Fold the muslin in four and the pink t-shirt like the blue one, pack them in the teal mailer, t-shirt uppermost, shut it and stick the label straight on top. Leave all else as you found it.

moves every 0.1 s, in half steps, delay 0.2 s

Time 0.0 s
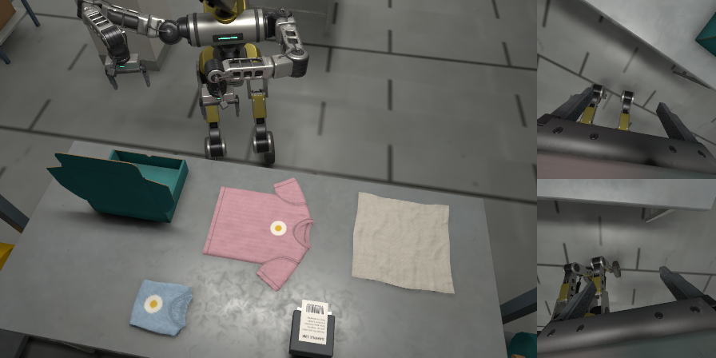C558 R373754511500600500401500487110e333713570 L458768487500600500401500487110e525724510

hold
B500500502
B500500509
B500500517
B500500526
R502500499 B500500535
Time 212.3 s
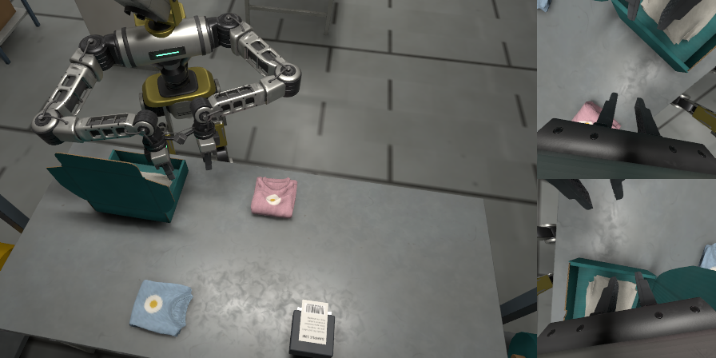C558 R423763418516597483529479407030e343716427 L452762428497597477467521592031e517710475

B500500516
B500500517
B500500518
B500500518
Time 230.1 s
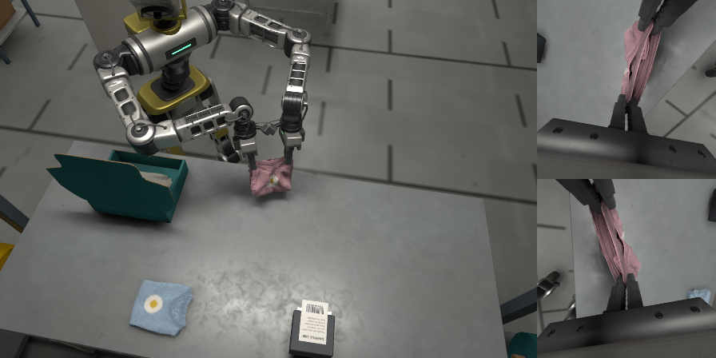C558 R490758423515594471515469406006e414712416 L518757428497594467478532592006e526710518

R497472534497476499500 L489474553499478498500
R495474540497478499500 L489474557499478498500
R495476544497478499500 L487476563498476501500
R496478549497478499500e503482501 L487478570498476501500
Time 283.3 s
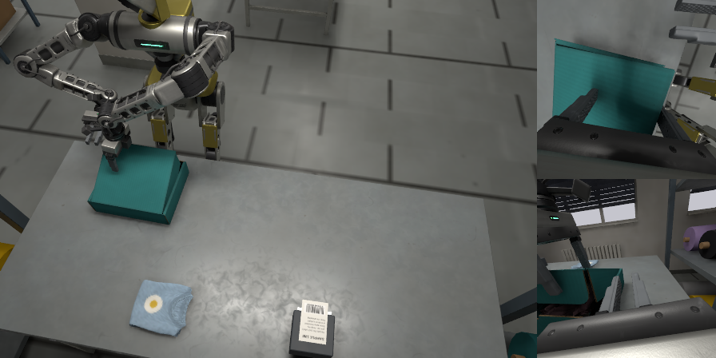C558 R344767453495501400401488504020e283735520 L373771439485599496517507598096e447686448

L501508502496498500500
hold
hold
L501510502496500500500
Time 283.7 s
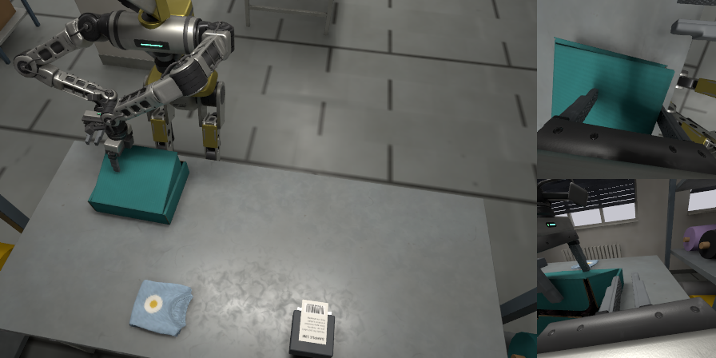C558 R344767453495501400401488504020e283735520 L374773440484598492516511598095e446685449

L502516503489498501500
L503520505485498502500
L503520505487498501507e481484511
L502514508494498501500e484488509
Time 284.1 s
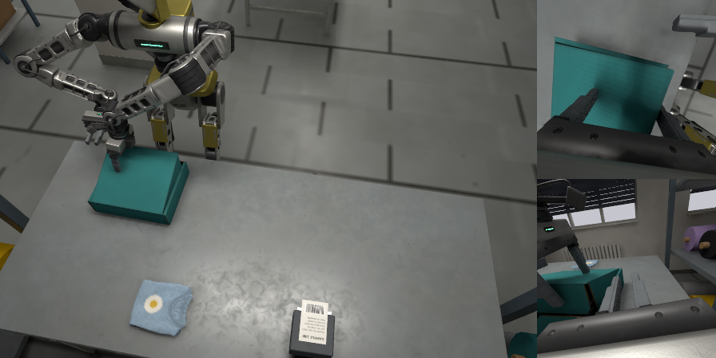C558 R344767453495501400401488504020e283735520 L374775440483598486515516597095e445685449

L501506511498500501507
L502504512
L500502509
hold
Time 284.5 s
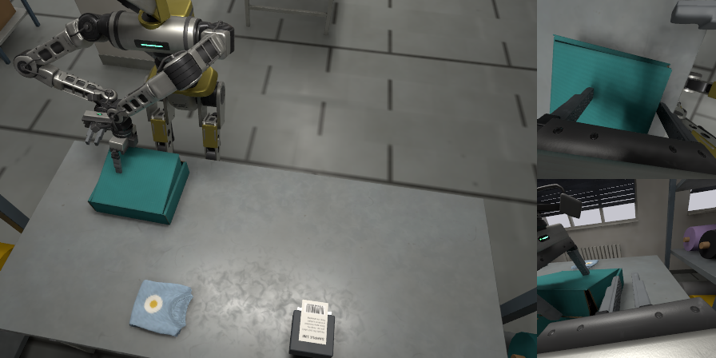C558 R344767453495501400401488504020e283735520 L375777442483597480515522596110e442682451

hold
hold
L500510504
L501518506
L501522506
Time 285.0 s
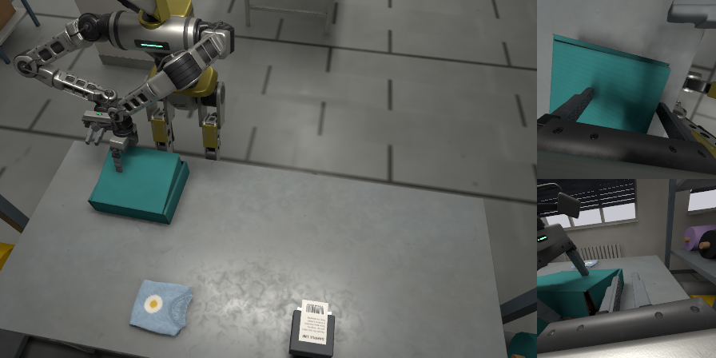C558 R344767453495501400401488504020e283735520 L375777442483597480515522596110e442681451

L501522506
L500522504
L500522504
L499514503
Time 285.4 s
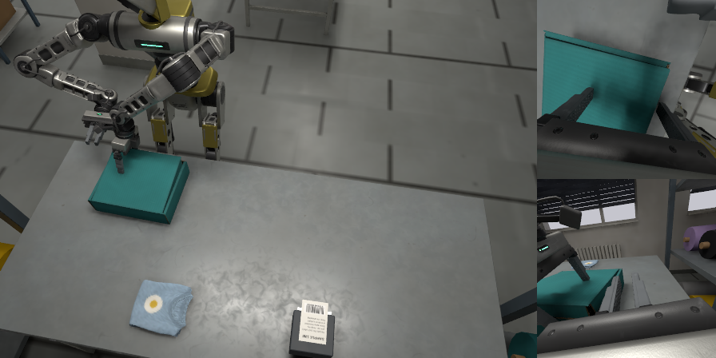C558 R344767453495501400401488504020e283735520 L375782443483597480515522596110e441684451

L499508503
hold
hold
L500504500
L500508500
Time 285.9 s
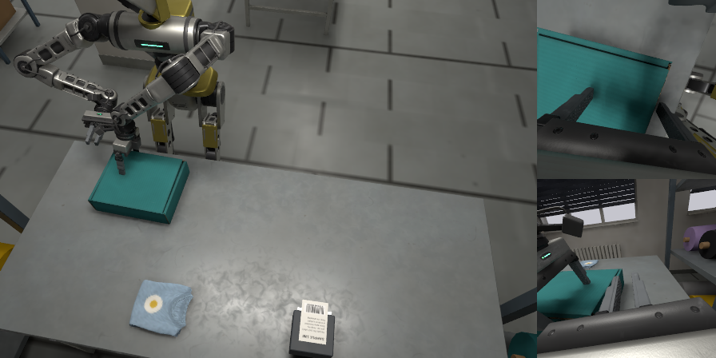C558 R344767453495501400401488504020e283735520 L375783444483597480515522596110e440685451

L500510500
L499510498
L499510498e507520492
L500512500e510526490
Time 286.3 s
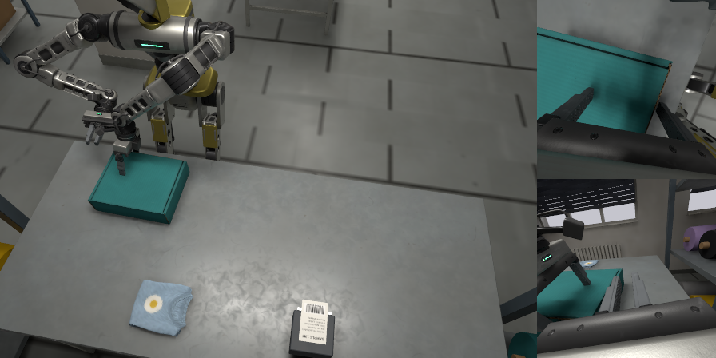C558 R344767453495501400401488504020e283735520 L375785444483597481515522596109e440686450

L500512500e511522491
L500510500e504514495
R499500498 L500512500e501510497
hold
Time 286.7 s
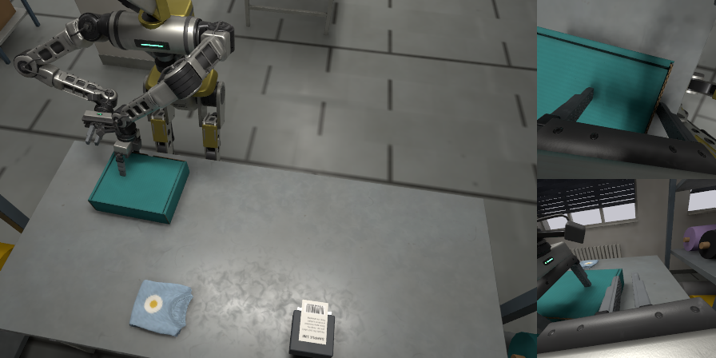C558 R344767453495501400401488504020e283735520 L375785444483596480515523596110e441689449

hold
hold
R487494482509492508500 L501496502
R476490466518484515497 L502482503
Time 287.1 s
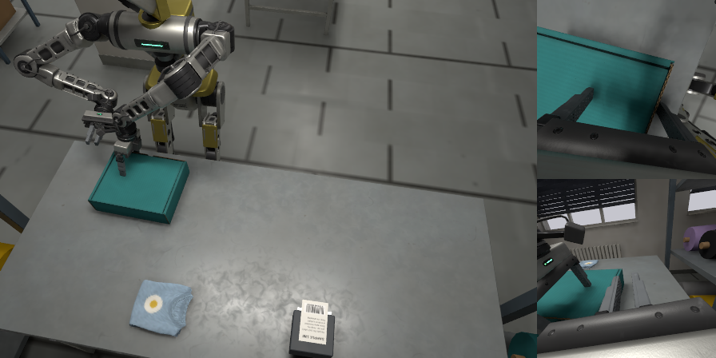C558 R344767453495501400401488504020e283735520 L375786444483596479514524596110e441689449

R472488463522482518500 L499468503
R475488468522482518500 L499464503
R476488470521482516500 L501466502
R477490472521482516497 L500470500
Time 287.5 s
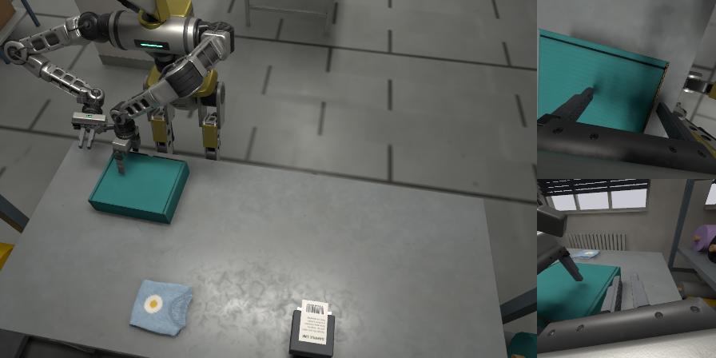C558 R340765446505513401403477492017e279725524 L375781444483597481515522597110e443687449

R480490472522482518500 L500472500
R482490476522482518500 L502472499498500501497e506478506
R485490478521482516500 L504472495491498500500e498468513
R488490479520484514500 L508472491483494498497
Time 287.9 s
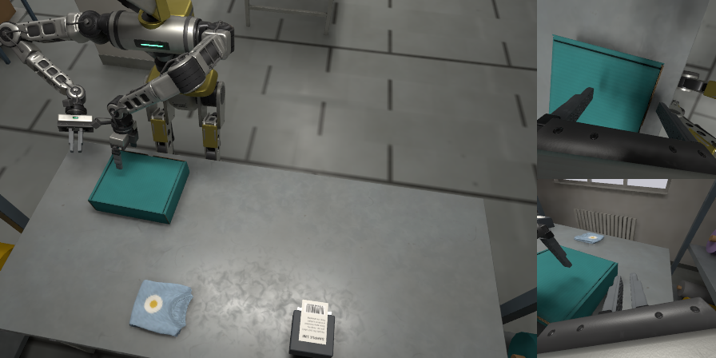C558 R334763440517532407410467473014e276713533 L375774444483597481515522596107e445682450

R488490479520484514500 L517472486480492498500
R488490479520484514497 L525472483477492497497
R491490480518484515500 L533472481477492497500
R492490482518484515500 L536472479478492499497
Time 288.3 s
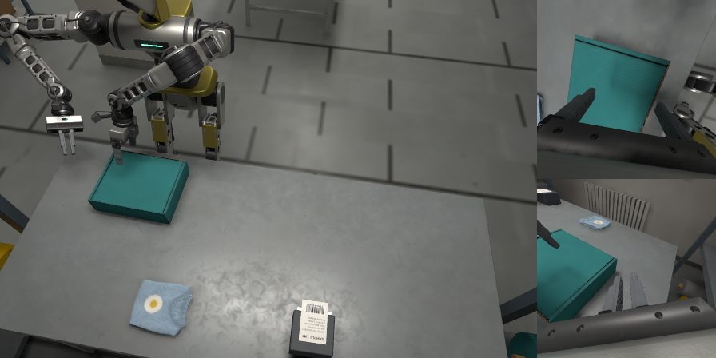C558 R332760435523547415418463457011e276710535 L379768442485593466510535593101e445674454

R490492483520484514500 L543472475480492498500
R491492484520484514500 L546474476480492498497
R494494490520484514500 L548478475478492499500
R494494494520484514500 L550482474478494499497e512476514
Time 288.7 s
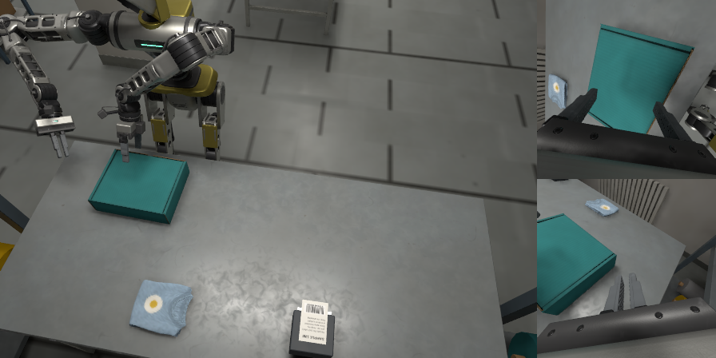C558 R330758431527560425428461443011e276709531 L387761437489587451506549587095e448667457

R495496496520482514500 L550486474477494497500
R495496499520482514500 L548490475477492497497
R495498503520484514500 L549494472477490497500
R494498506518484515500 L550496471476490498497
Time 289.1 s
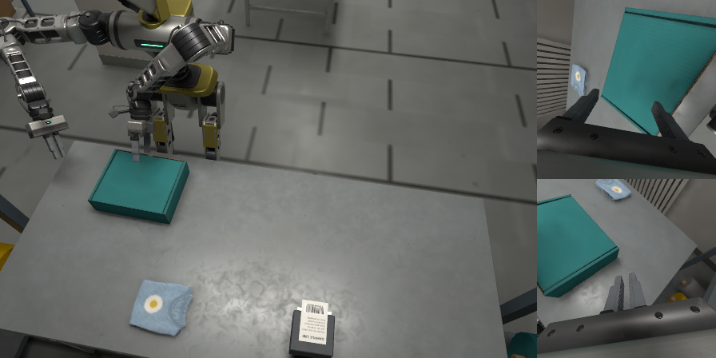C558 R328757430529573438440463429011e276708526 L398758431494578437502563578089e451663459

R495498507518484515500 L551496473473490497500
R495498507519486512500 L552496475473492497497e508512491
R496498505519486512500e504488470 L553494472475492496500e527528478
R496500505518484515500 L559494471475490496497e542542469
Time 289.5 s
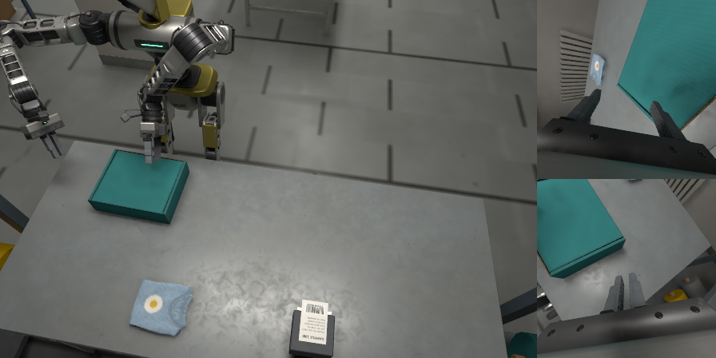C558 R327756431527584452452468418011e277707521 L409757425500564423499577564083e452665458

R494500506518484515500 L561494470474490499500e549548470
R494500506518484515500 L563496469474490499497e554552474
R494498506517486513500 L565494468473490497500e558552476
R496498505517486513500 L567494469473492497497e564554482
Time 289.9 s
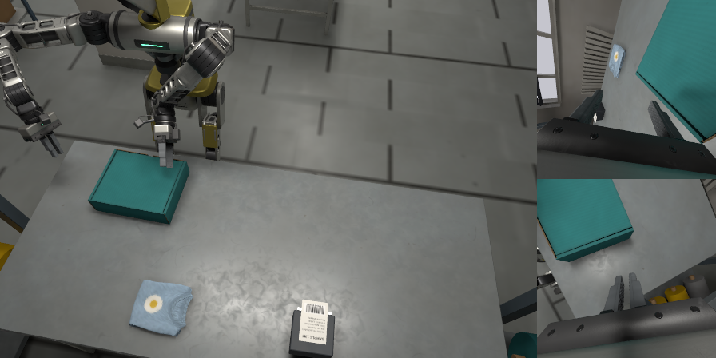C558 R326756432522592467466475409011e279705514 L422756419507548413496588548077e463674452

R496500505520484514500 L567494469473492497500e565552488
R496502505517486513500 L564496471476492498497e562548495
R497500502511492507500 L542496481485494497500e538530499
L515498494495498499497
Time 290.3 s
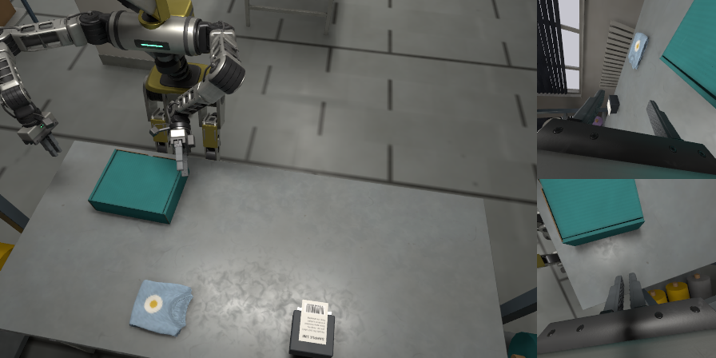C558 R325756433516597480477484404011e280704508 L435755413512532406496595532070e473683449

hold
R498502501 L498500501500500500497
hold
L500500500500500500497
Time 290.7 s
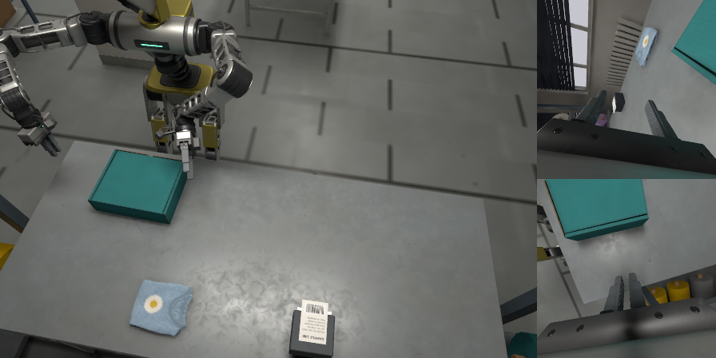C558 R325756434515598483480487403011e281703506 L439755411514528405496596528064e478687449

R500500500
L500500500500500500497
hold
L500500500500500500497
